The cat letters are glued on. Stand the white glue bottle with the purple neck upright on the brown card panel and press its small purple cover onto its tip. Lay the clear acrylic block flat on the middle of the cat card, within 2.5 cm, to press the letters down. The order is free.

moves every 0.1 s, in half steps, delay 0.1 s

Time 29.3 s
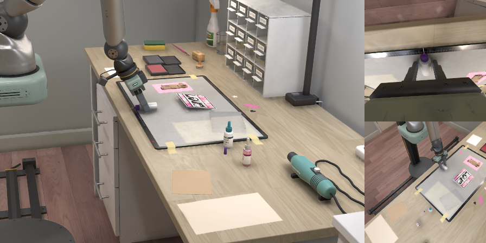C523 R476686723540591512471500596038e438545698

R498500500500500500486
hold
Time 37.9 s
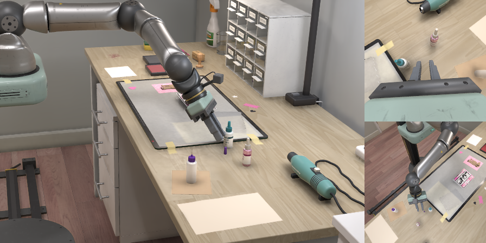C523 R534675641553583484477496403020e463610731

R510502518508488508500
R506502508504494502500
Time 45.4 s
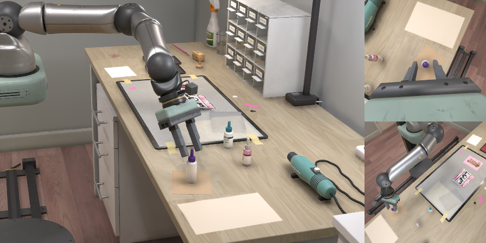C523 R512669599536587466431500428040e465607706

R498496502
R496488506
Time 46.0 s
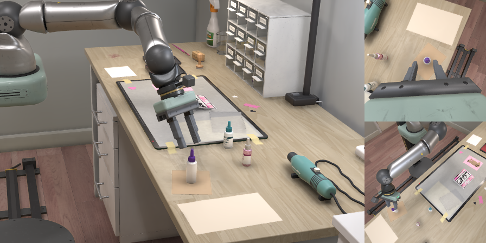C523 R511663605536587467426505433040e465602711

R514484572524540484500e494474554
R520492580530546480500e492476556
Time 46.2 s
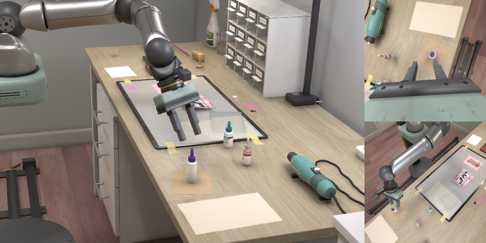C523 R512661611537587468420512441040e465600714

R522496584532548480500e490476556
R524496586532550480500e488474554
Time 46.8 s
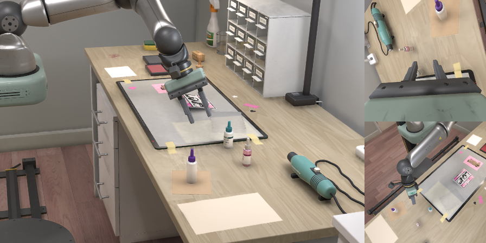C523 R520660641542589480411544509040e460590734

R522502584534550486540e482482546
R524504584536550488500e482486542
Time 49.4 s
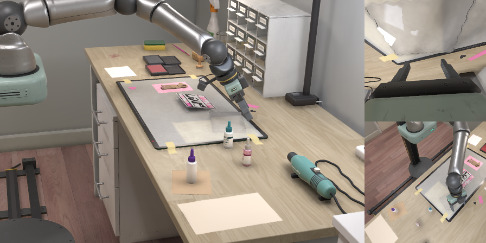C523 R560682699550587503495500600080e459602744

R492528500
R474518498
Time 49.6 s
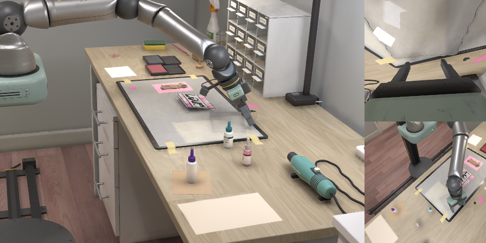C523 R560685699550587503495500600080e459603743

R456506496498496500500
R444502494500494500500
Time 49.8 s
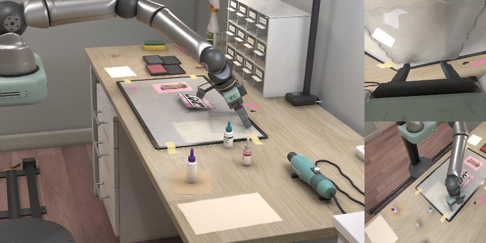C523 R555685698550586503494500600080e458601746

R436502494500494500500e486474526
R434502492500494502500e484476526
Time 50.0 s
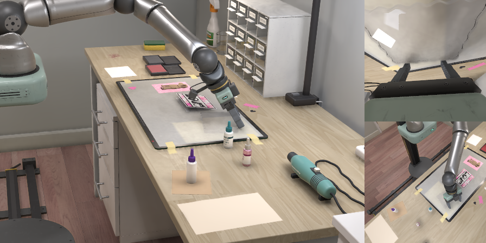C523 R550686698550586504492500600080e457599747

R434502492500492502500e486480522
R434502490500492502500e488478516
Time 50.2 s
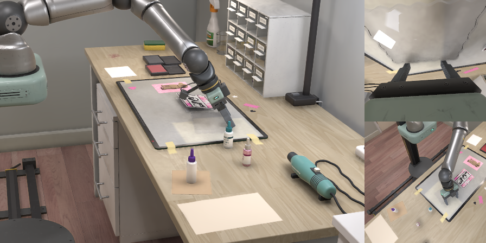C523 R541686697550586506489500599080e455595752

R434502490500492502500e488482516
R434502490500492500500
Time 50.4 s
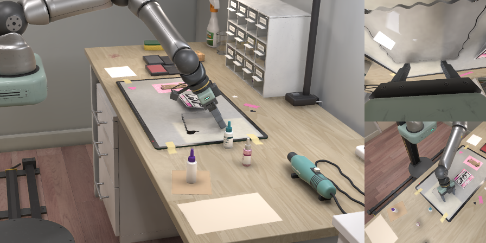C523 R533686696550586507486500599080e453593753

R436502490500492500500
R436500490500492502500e492488510
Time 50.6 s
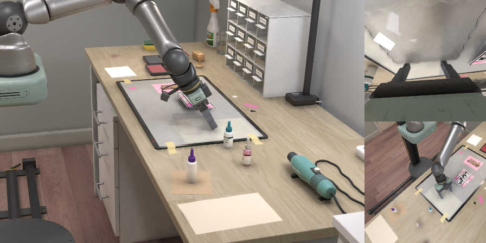C523 R526686695550586509483500599080e452591754

R434500488500494502500e492492510
R434502488500494500500e494490506
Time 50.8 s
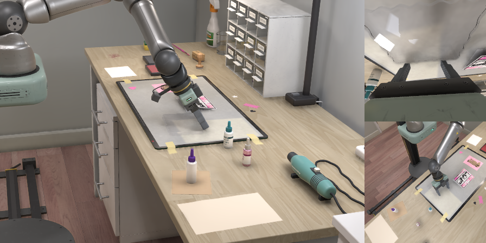C523 R519686693549586510481500598080e451590756

R436502488500492500500e496492504
R438502488500492502500e498494502
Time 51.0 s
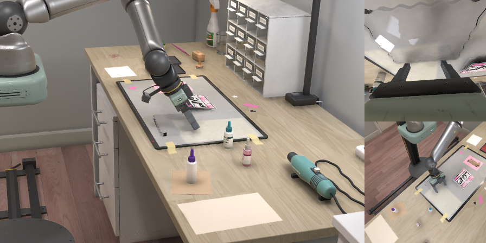C523 R512686692550586511478500597080e451589756

R440502488498494502500e498496500
R446500488500494500500e500498498
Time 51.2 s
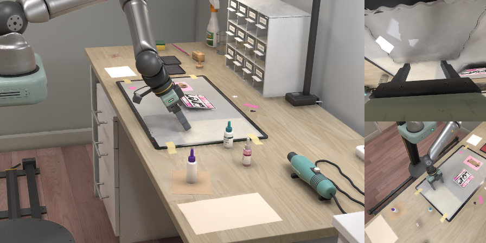C523 R506686691549586512476500597080e451588756

R452502490500494502500
R458502488500496502500
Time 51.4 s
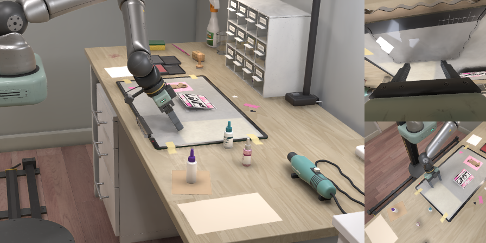C523 R501686690549586513474500596080e450588756

R460500490500496500500
R462500490e502502498
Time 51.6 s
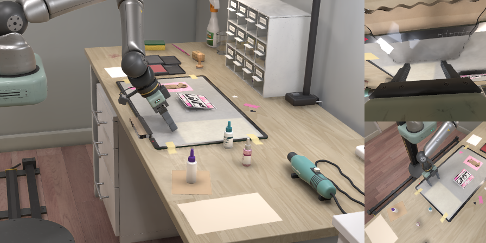C523 R496686689548586514472500596080e451587756

R466502492e502506500
R470502492e502504496
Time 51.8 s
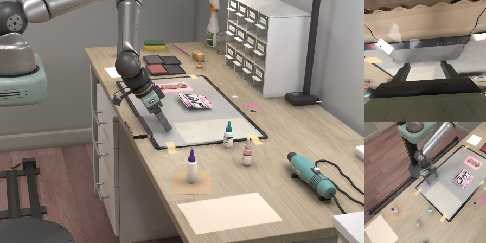C523 R491686687548586514471500596080e451588755

R478500492
R486500494
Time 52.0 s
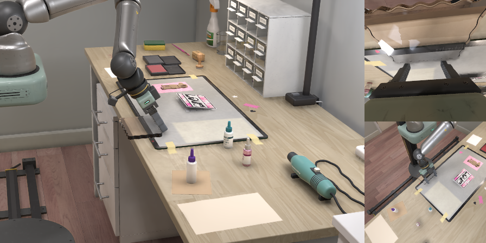C523 R488686687548586514471500596080e451588755

R494500498
hold
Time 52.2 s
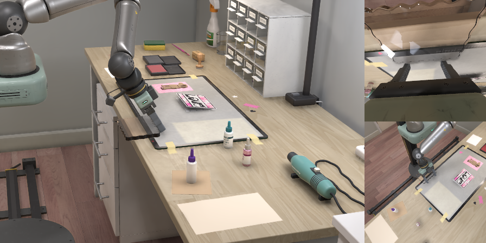C523 R488686686548586514471500596080e451588755

hold
hold
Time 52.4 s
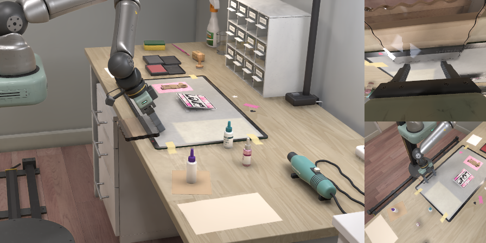C523 R488686686548586514471500596080e451588755

R500494500
R500484500502500500470
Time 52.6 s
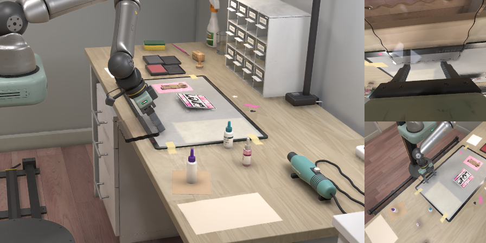C523 R488686686548587514471500596080e451588755

R494472500508506500500
R488462498516514498500e498464482
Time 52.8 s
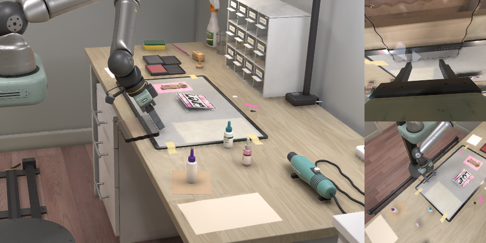C523 R487683686548586515472499596056e451586754

R476456494528524498500e502454464
R466456492538532496500e506448444
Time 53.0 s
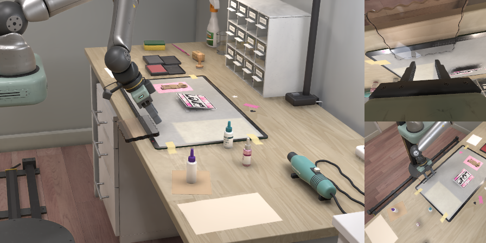C523 R485677686551584520482488598050e451579750

R458464490544536496500e510450430
R454474488548540496500e516462420
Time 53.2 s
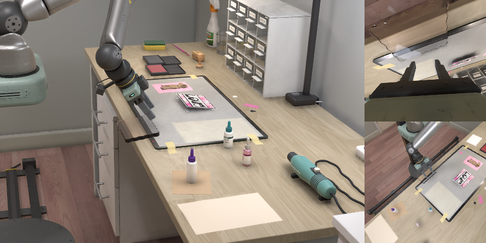C523 R481674685554580524491477597050e451576747

R450482486548540496500e518474412
R448490486548540496500e518486406
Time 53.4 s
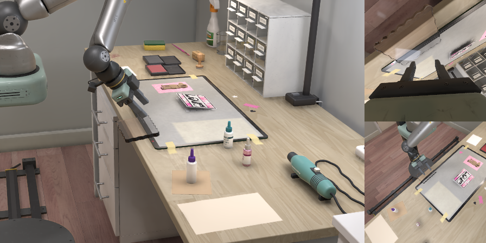C523 R474671683561573530509455589050e454570733

R448496484548540496500e518500398
R448500484548540496500e518512396
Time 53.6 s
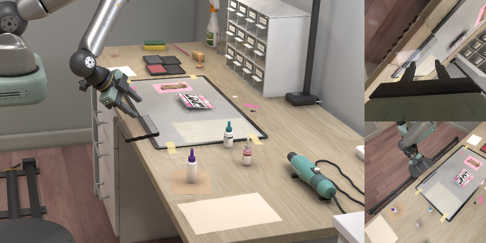C523 R469671682568566533521439577050e455570722

R454512484548540496500e518524390
R460528486548540496500e507522366
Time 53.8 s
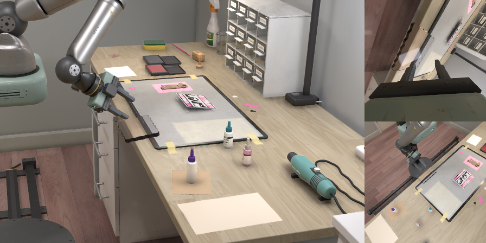C523 R463672680574558533531426560050e457572711

R468544486548538496500e491524338
R474554488544536496500e479536336
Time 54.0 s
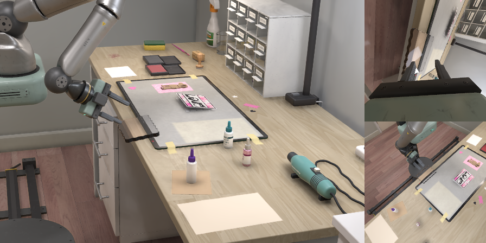C523 R460675679579553532536418545050e458573702

R484556492536532496500e475546362
R490550494528524498500e478548398
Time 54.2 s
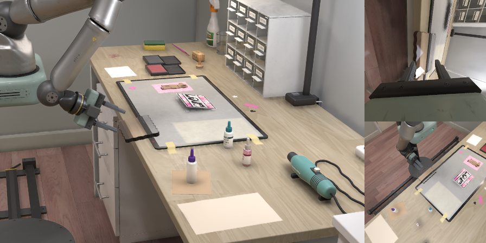C523 R458683677585545528540411522050e454580677

R496534496518512500500e488536444
R500522498508506500500
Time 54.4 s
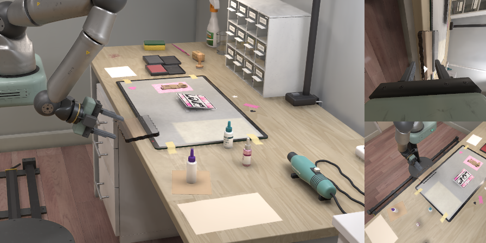C523 R457687677587542527540409513050e452584670

hold
hold
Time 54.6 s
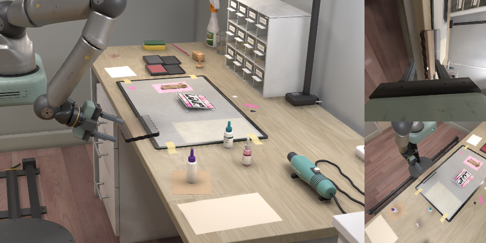C523 R457688677587542526540409512050e453586669

hold
hold
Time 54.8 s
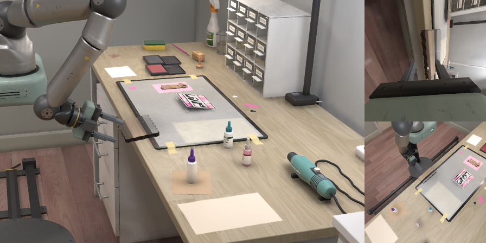C523 R457688677587542526540409512050e453586669

R506502504
R512502506
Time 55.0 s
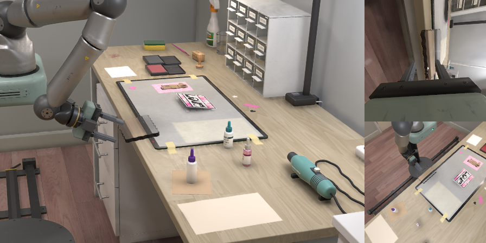C523 R458688677587542526540409512050e453586670

R522502510
R530502512
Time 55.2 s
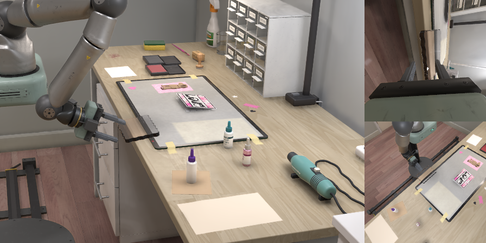C523 R459688678587542526540409512050e453586670

R530502512
R524498510
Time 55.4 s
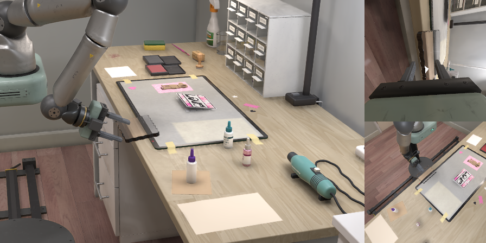C523 R463688679587542526540409512050e453584672

R514490506
R506482502
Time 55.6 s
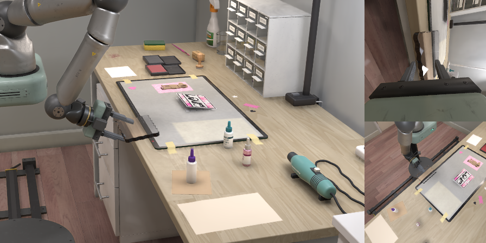C523 R465688680587542526540409512050e453582674

R502472500e494470514
R502464500e492462518
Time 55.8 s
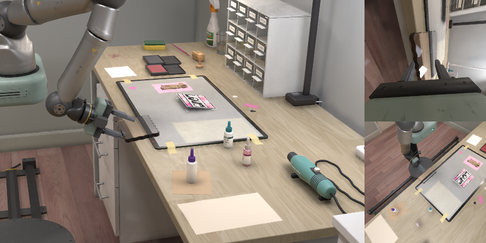C523 R466685680587542526540409512050e453578675

R502464502
R502466502
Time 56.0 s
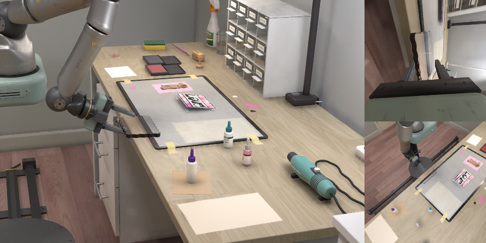C523 R466682680587542526540409512050e452576676

R502474500
R502484500
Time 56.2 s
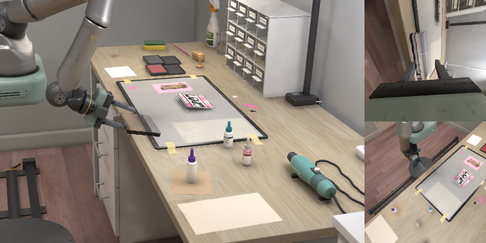C523 R466678681587542526540409512050e450570678

R502492500
hold
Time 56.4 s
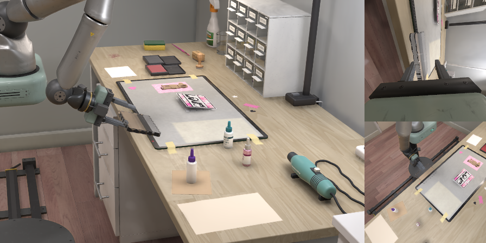C523 R466677681587542526540409512050e450569678

hold
R500500500500500500460
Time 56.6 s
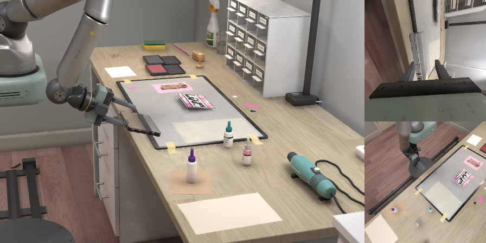C523 R466677681587542526540409512050e450569678

R500500500500500500460
R500500500500500500471
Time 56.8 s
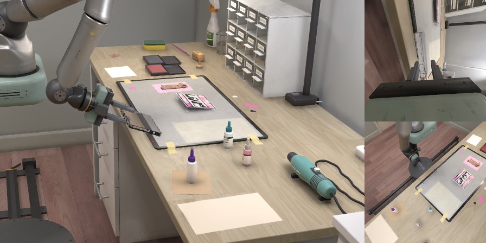C523 R466677681587542526540409512015e450569678

hold
hold
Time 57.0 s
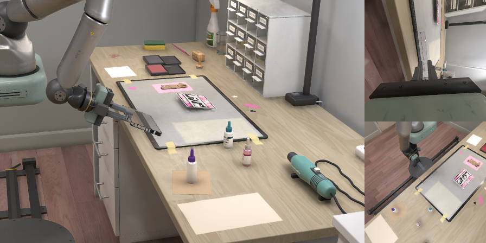C523 R466677681587543526541409512012e450569678

hold
R504492502
R510484506
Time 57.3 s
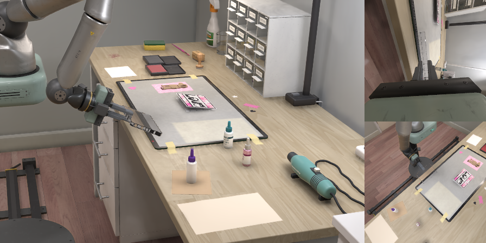C523 R467676681587543526541410512012e450568679

R524478512
R540472520
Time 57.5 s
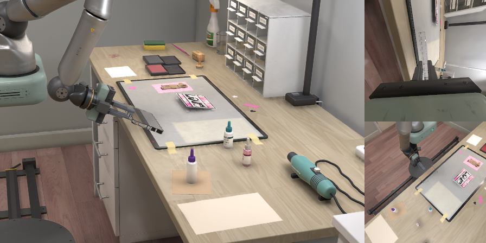C523 R469674682587543526541410512012e449565681

R554472532e490458550
R562476542e492464556
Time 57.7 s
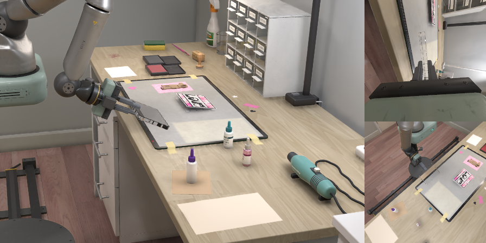C523 R475671685587543526541410512012e447560686

R564482556e494470558
R560488566e498478558
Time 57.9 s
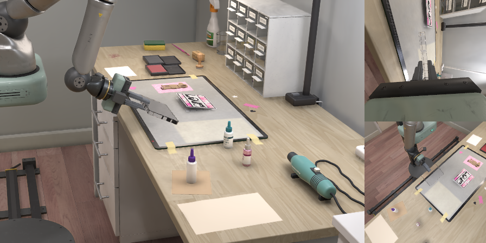C523 R481669689587543526541410512012e447558690

R556494580e500486560
R552498590e500490564
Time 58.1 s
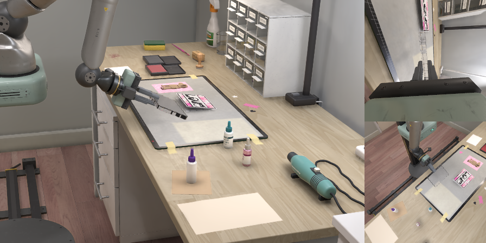C523 R489668700587543526541410512012e447555700

R550498594e500494564
R548498592e500496562
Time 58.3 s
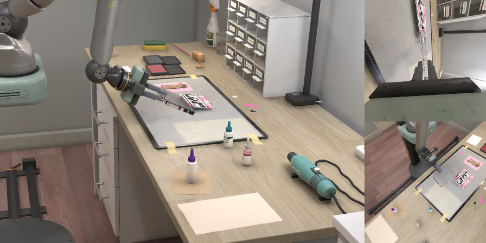C523 R493668708587543526541410512012e447554704

R548498592e498498560
R546500590e498502556
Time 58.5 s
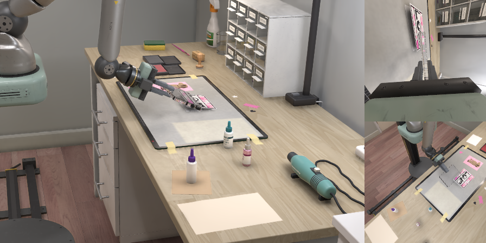C523 R500668720587543526541410512012e446553714

R544504582e500506548
R542508572e502512542
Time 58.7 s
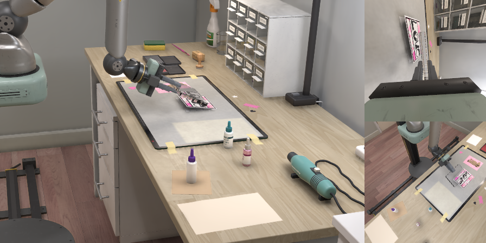C523 R505669730587543526541410512012e446554720

R538510560
R532510546
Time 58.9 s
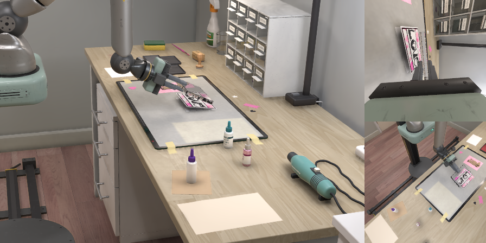C523 R509670737587543526541410512012e447556724

R522508530
R514504518
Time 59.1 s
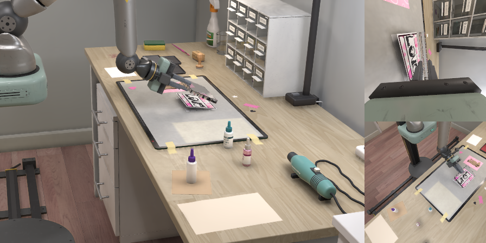C523 R512672740587543526541410512012e447557726

R506500508
hold
